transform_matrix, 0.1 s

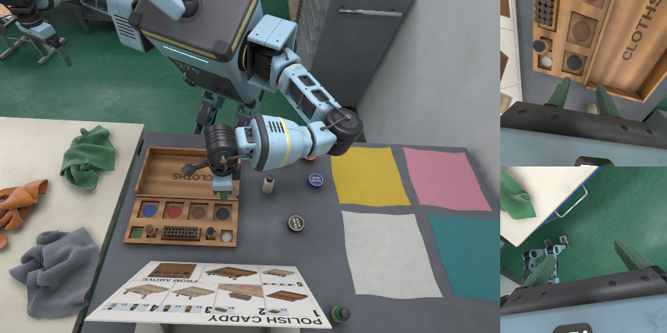R 323 -468 203, 0 0 -100, 0 -100 0, 110. L 468 304 121, 1 0 -100, -88 -47 -1, 49. Base. Camera 752 496 770, -50 -21 -84, -45 89 4
right matrix: 1.000 0.000 0.000 0.323 0.000 -1.000 0.001 -0.468 0.000 -0.001 -1.000 0.203; gripper: 0.110
left matrix: 0.468 -0.884 0.013 0.468 -0.884 -0.468 0.004 0.304 0.002 -0.013 -1.000 0.121; gripper: 0.049
base: 0.000 0.000 0.000

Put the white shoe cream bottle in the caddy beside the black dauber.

right matrix: 1.000 -0.001 0.000 0.323 -0.001 -1.000 0.000 -0.468 0.000 0.000 -1.000 0.204
left matrix: 0.479 -0.878 0.012 0.432 -0.878 -0.479 0.004 0.331 0.002 -0.012 -1.000 0.123; gripper: 0.052
